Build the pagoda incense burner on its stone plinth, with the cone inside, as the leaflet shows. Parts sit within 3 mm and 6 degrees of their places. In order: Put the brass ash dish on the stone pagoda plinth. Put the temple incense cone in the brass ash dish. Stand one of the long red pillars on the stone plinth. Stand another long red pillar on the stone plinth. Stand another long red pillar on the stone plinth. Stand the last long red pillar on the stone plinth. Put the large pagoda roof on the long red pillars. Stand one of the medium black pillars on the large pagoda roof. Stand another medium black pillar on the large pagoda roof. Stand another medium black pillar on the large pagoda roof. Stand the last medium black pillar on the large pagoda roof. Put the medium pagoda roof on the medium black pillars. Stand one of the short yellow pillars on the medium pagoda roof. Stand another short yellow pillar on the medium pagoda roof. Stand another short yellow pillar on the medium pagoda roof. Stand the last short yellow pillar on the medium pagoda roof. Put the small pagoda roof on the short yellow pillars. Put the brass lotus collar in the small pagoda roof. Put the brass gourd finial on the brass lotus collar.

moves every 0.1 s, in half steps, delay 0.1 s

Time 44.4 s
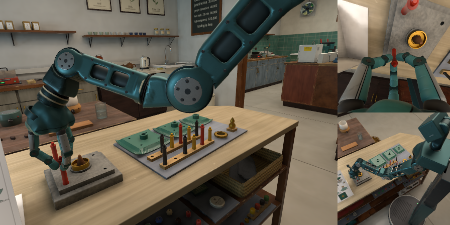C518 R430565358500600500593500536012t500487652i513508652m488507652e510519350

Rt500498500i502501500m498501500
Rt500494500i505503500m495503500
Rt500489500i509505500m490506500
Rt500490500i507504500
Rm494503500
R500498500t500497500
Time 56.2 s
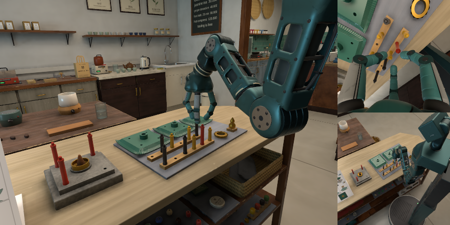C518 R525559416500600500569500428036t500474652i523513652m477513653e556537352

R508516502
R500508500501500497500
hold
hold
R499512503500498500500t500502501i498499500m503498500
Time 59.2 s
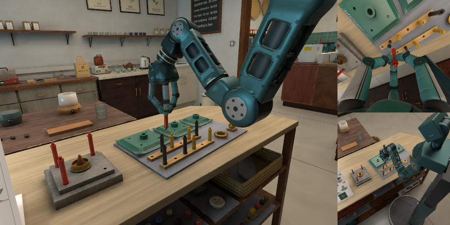C518 R492547404501600500594499467009t500489652i513508652m490506652e543533360

R404498443499464503500
R406502439501466502500
R410506437499466503500
R414512432498466501500
R417516430498468501500
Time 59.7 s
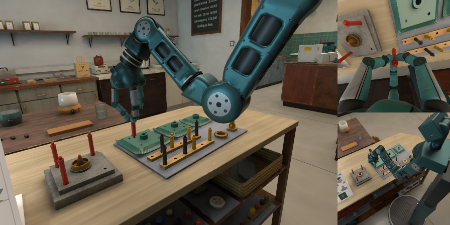C518 R468548389501600500600499498009t500489652i513508652m490506652e531529360

R424522433501470502500
R434528439499474503500
R455532455499482503500
R476534475498490501500
R491526489t500509496m514493492
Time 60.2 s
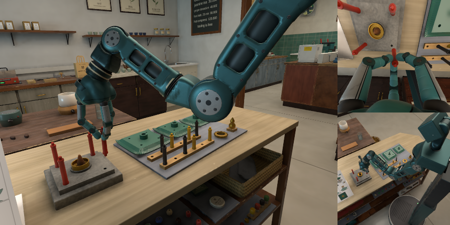C518 R451555375501600500598499520009t500489652i513508652m490506652e523527355

R497516499m514493492
R500506500501500502500m514494492
Rm514494492
R500500500m514494492
Ri485492492m514494492
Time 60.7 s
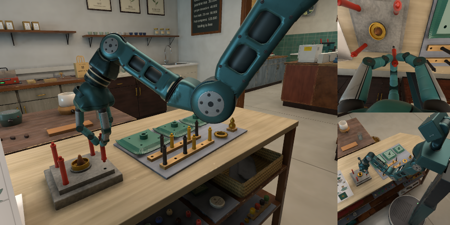C518 R451558374500600500598500521009t500489652i513508652m490506652e523527354

R500502500m514494492
R500508500i486492492m514494492
R502516499m514494492
R499520498i485492491m514494492
R499520498i485492491m514494492
R500518500i485492491m514494492
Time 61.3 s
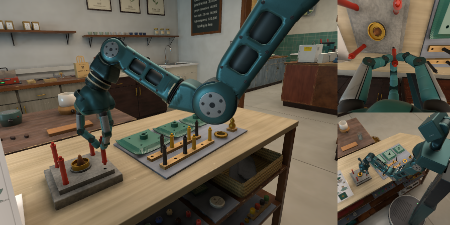C518 R451560374500600500598500521009t500489652i513508652m490506652e524528354

R500516500i486492492m514494492
R500516500m514494492
R500516500m514494492
Rm514494492
R500504500m514494492
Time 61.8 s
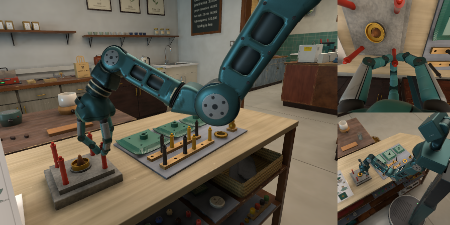C518 R450565374500600500598500521009t500489652i513507652m490506652e525528353

Rm514494492
Rm514494492
Rt500506497i489494494m511496494
Rt500502499i496498498m504498498
R500500500t500499500i501500500m499500500
Rt500499500i501501500
Rt500498500i501501500m499501500
Rt500498500i502501500m498501500
Rt500493500i505503500m494503500
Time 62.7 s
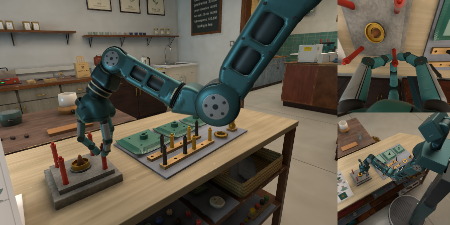C518 R450565374500600500598500521013t500487652i515509653m488507653e525528353

Rt500488500i509505500m490506500
Rt500484500i513507500m486508500
Rt500487500
Ri505503500m493504500
hold
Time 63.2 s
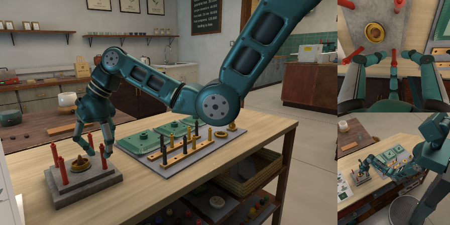C518 R450565374500600500598500521043t500471652i527515652m475514653e525528353

R500492500
R500476500
R500460500
R501448502
R504450511
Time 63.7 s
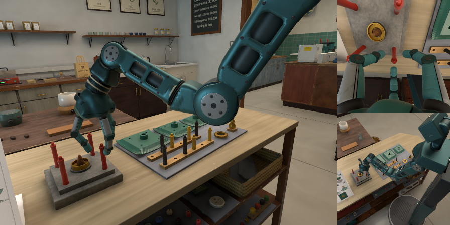C518 R450561374500600500598500521048t500468652i528516653m472516653e524528354

R510464529500502500500
R518484554500504500500
R527500577500506500500
R534510594499506498500
R537520599499506498500
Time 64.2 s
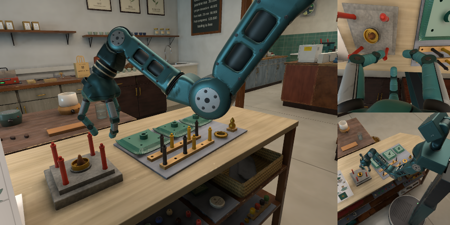C518 R454554384500600500598500518048t500468652i528516653m472516653e523526359

R535524600500506500500
R535528600500506500500
R534530598500506500500
R534534598503506501500
R534538594503506501500
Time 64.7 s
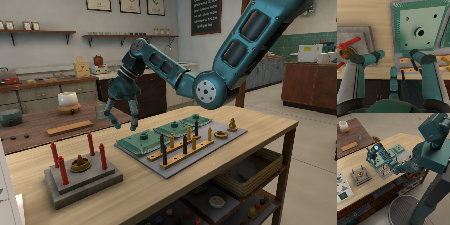C518 R464560409500600499599500513048t500468652i528516653m472516653e527524370

R532538586
R526536568500502500500
R516534546
R507528524
R502518508
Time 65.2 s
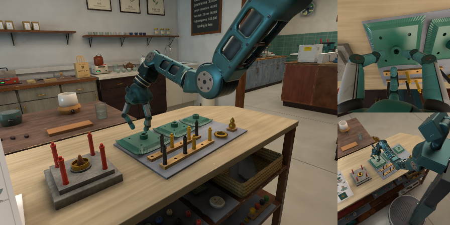C518 R471569428500600499599500510048t500468652i528516653m472516653e529520379

R501510502
hold
hold
hold
R502514499500504500500t500504500i496497500m504497500
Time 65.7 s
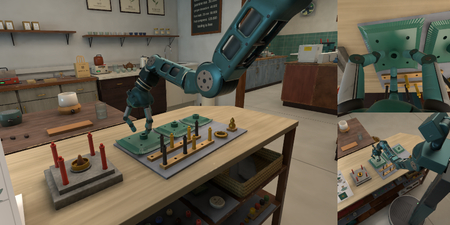C518 R472572430500600500599500510048t500468652i528516653m472516653e530520380

R503530498500506500500
R503536498t500504500i496497500m504497500
R500530500t500504500i496497500m505497500
R500518500t500504500i496497500
Rt500504500i496497500m505497500
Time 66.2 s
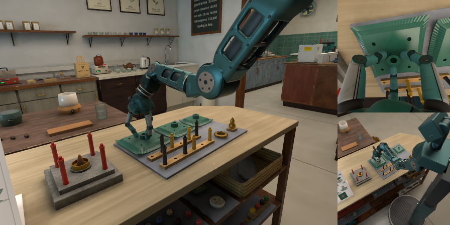C518 R472579429500600500600500507036t500473652i523513653m478513653e530521379

Rt500504500i495497500m505497500
Rt500504500i496497500m505497500
Rt500502500i499500499m500500499
Rt500507497i490494495m511494495
R498500501t500515493i480488488m520488488
R500486500t500521489i473484483m528484482
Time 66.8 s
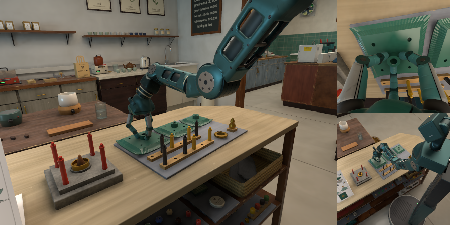C518 R472579429500600500600500508028t500477652i519511652m481511653e530521379

R500468500
R498442501m526485483
R500418500
R500404500
R498402497500502500500
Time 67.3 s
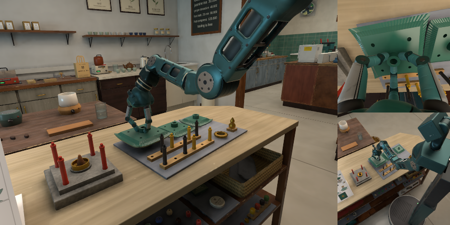C518 R472570429500600500600500508025t500479652i518510652m482510652e530521379

R486414480
R472428461
R455444439500502500500
R443454422
R437464409500502500500
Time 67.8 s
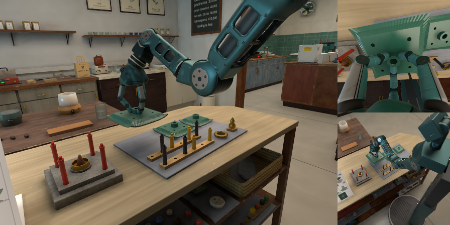C518 R467550423500600500600500506025t500479652i518510652m482510652e525518378

R435472406500504500500
R434478407500504500500
R434484407500504500500
R434488407
R435492406498504501500
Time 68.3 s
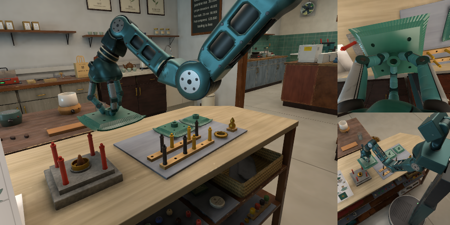C518 R449544400500600500600500503025t500479652i518510652m482510652e516518368

R438498411498504501500
R443502420500504500500
R457510439501504502500
R472514461
R489516481
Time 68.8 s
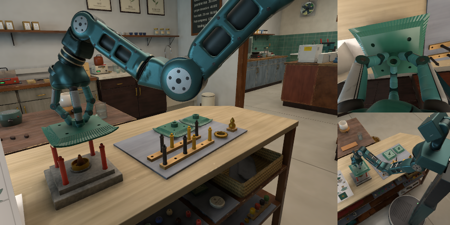C518 R434545379500600500600500500025t500479652i518510652m482510652e508516358

R497510495
hold
hold
R502496499
hold
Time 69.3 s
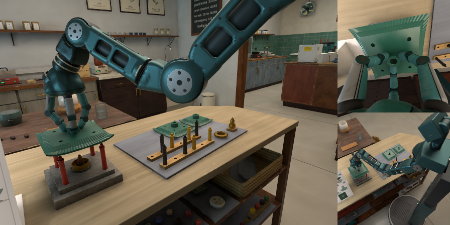C518 R432548376500600500600500499025t500479652i518510652m482510652e508516357

hold
hold
R503494501
hold
R502494499
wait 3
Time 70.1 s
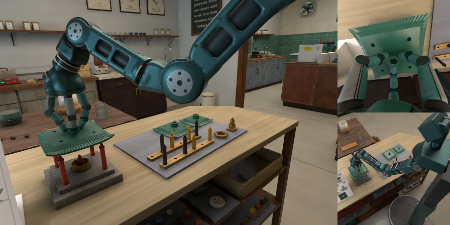C518 R432548376500600500600500499025t500479652i518510652m482510652e508516356

R504500500500504500500
R504504500500506500500
R503506498500506500500
R501506497
R502510499
R502512499
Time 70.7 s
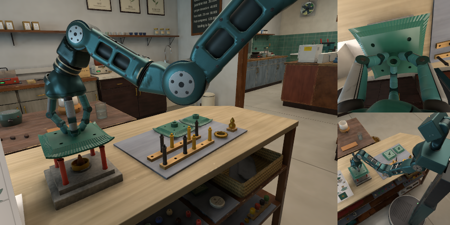C518 R433550376500600500600500496025t500479652i518510652m482510652e509517356

R503512501
R502512499
hold
hold
hold
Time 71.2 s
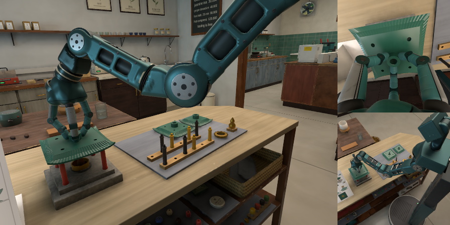C518 R433554376500600500600500496025t500479652i518510652m482510652e510518355

R500500500t500515493i480489489m520488488
R501498502t500505498i493496497m507496497
Rt500499500i501500500m499500500
Rt500499500
Rt500499500i501501500m499501500
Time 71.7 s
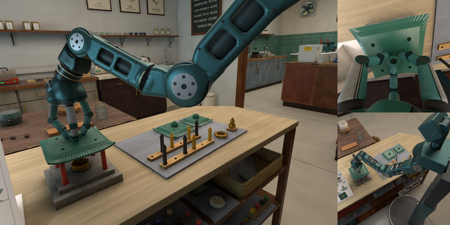C518 R433554376500600500600500496027t500477652i519511652m481511653e510518356

Rt500498500i501501500m499501500
Rt500494500i505503500m494503500
Rt500493500i506503500m494504500
Rt500496500
hold
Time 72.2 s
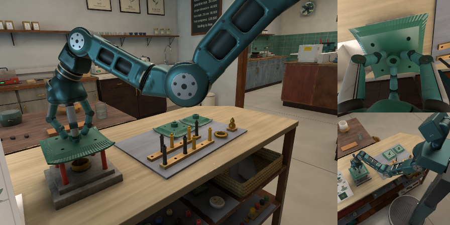C518 R433553376500600500600500496041t500470652i524514652m475514653e510518356

R499502498
hold
hold
hold
R500484500t500501500i499500500m501500500
R503466501t500505498i492496497m508495497
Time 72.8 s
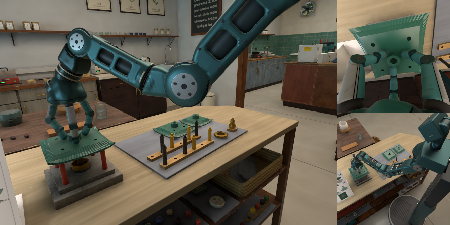C518 R433554376500600500600500496043t500470652i526515653m474515653e510518355

R514456504t500513496i483490493m517490493
R535458508t500519492i475486487m525486487
R564472511499498498500t500496502i504502502m497502502
R590490515t500492504i512507506m488507506
R604508520499498498500
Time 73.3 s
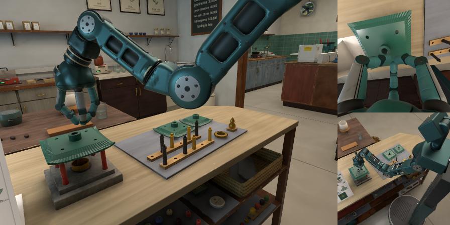C518 R442545377500600500600500497015t500480649i512507648m488507648e512519356

R610520521
R612528520
R611534519
R608540518501502497500
R606544519501504497500
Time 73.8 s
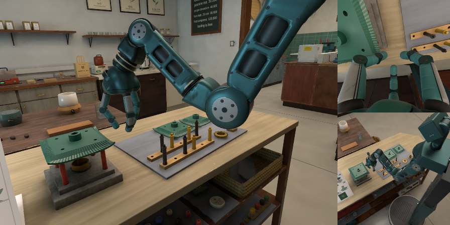C518 R470550382499600500600501497035t500474652i522513652m478513652e532531355

R599546518499506498500
R589546517500506500500
R565542513
R541538506502504499500
R518528503
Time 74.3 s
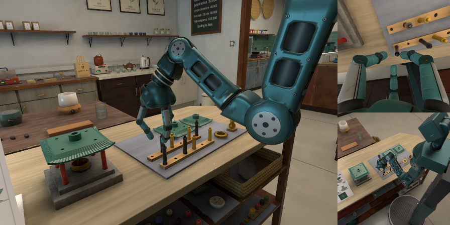C518 R491562385499600500600501493035t500474652i523513652m477513652e552537347

R507518500499502498500
hold
R500502500
hold
hold
R498514501t500504500i496498500m504498500
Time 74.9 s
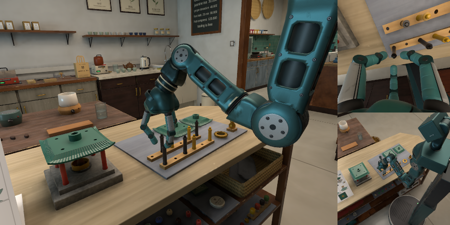C518 R493565385500600500600500492035t500474652i523513652m477513652e554537345

R498526501
R501534502t500504500i496498500m504498500
R503532501t500504500i496498500m504498500
R502526499t500504500i496498500m504498500
R500516500t500504500i496498500m504498500
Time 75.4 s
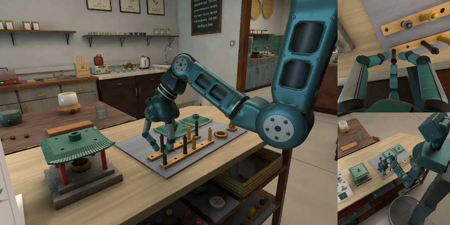C518 R493572386500600500600500492024t500480652i518510652m482510652e556538343

R500508500t500504500i496498500m504498500
Rt500504500i496498500m504498500
Rt500504500i496498500m504497500
Rt500504500i496498500m504497500
Rt500504500i496497500m505497500
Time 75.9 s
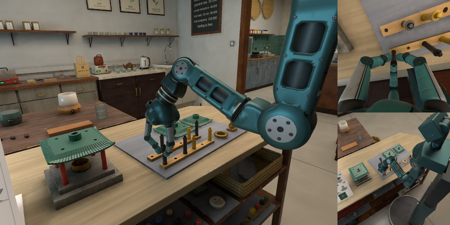C518 R493573386500600500600500492012t500486652i513507653m488507653e557538343

Rt500502499i496498498m504498498
R500498500t500506496i491495494m509495494
R498488501t500510494i487492491m514492491
R497472499
R489450502500498500500
R478434502500496500500
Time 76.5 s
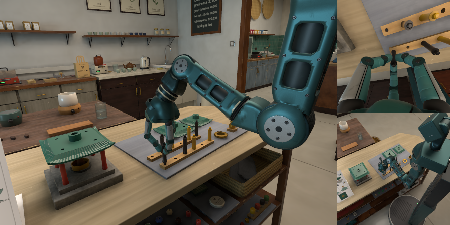C518 R493570386500600500600500492009t500487652i511506652m489506652e556538343

R454424501500492500500
R434424502500490500500
R417430500499488498500
R408436501499486498500
R403442497500486500500
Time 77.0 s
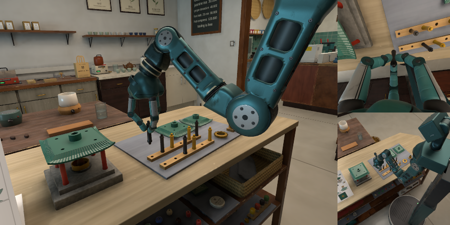C518 R480553386500600500600500499009t500487652i511506652m489506652e541534354

R401448493500486500500
R400454491500486500500
R396458489499488503500
R395462487499488503500
R395468483501488502500
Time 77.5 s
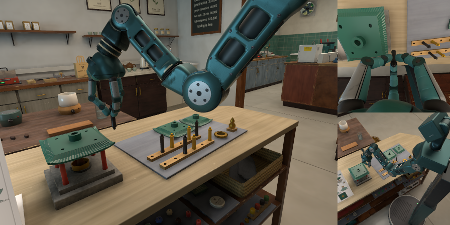C518 R455540385501600500599499511009t500487652i511506652m489506652e518522362

R394472481501488502500
R394478477499488503500
R398488476499488503500
R411502478501490502500
R437516484501494502500
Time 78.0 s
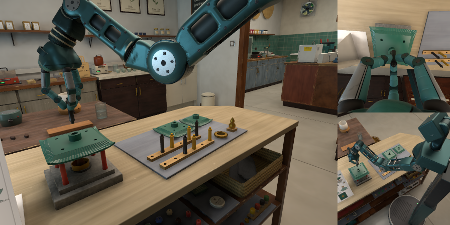C518 R428533380501600500598499522009t500487652i511506652m489506652e499505363

R462524490501496502500
R485524497
R496516500
R501508502499500503500
hold
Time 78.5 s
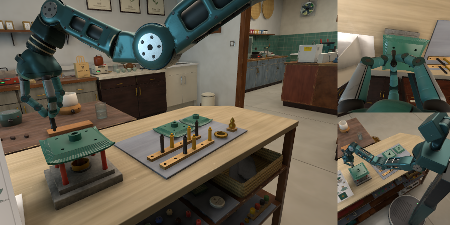C518 R418538378501600500597499525009t500487652i511506652m489506652e494499362

R500502500
hold
hold
R500508500
R502516499
